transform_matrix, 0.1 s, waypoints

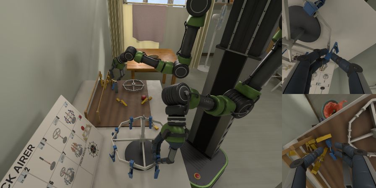R 374 -592 74, 11 -18 -98, -49 84 -22, 28, tips 0 -23 145, 12 22 147, -12 22 146. L 634 103 151, 39 -10 -92, 25 97 0, 2, tips 0 11 145, 12 -11 147, -12 -5 145. Base. Camera 899 302 662, -53 -61 -58, -77 64 3
right matrix: -0.863 -0.492 0.112 0.374 -0.505 0.844 -0.184 -0.592 -0.004 -0.216 -0.976 0.074; gripper: 0.028; thumb: 0.000 -0.023 0.145; index: 0.012 0.022 0.147; middle: -0.012 0.022 0.146
left matrix: -0.889 0.245 0.386 0.634 0.224 0.969 -0.100 0.103 -0.399 -0.002 -0.917 0.151; gripper: 0.002; thumb: 0.000 0.011 0.145; index: 0.012 -0.011 0.147; middle: -0.012 -0.005 0.145
base: 0.000 0.000 0.000

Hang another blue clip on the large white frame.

right matrix: -0.866 -0.484 0.122 0.376 -0.499 0.849 -0.175 -0.597 -0.019 -0.213 -0.977 0.056; gripper: 0.027; middle: -0.012 0.020 0.146
left matrix: -0.950 -0.050 0.309 0.633 -0.092 0.988 -0.126 0.105 -0.299 -0.148 -0.943 0.148; gripper: 0.000; thumb: 0.000 0.007 0.143; index: 0.012 -0.003 0.144; middle: -0.012 -0.004 0.144
base: 0.000 0.000 0.001
